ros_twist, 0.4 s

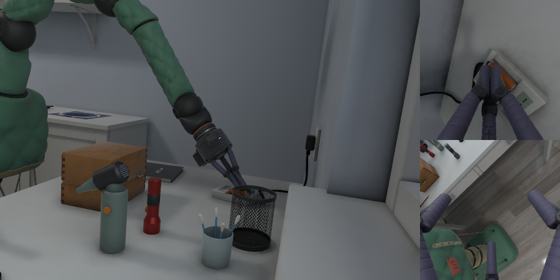R 469 -68 303, 21 77 -60, 97 -25 3, 102. L 42 872 45, 20 69 -70, 73 -58 -36, 2. Camera 868 993 289, -96 -24 -17, -26 96 9

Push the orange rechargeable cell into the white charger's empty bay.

right_twist: {linear: {x: 0.000, y: -0.001, z: 0.000}, angular: {x: 0.00, y: 0.00, z: 0.00}}
right_gripper: {position: 0.102}
left_twist: {linear: {x: 0.000, y: 0.000, z: -0.018}, angular: {x: 0.00, y: 0.00, z: 0.00}}
left_gripper: {position: 0.000}
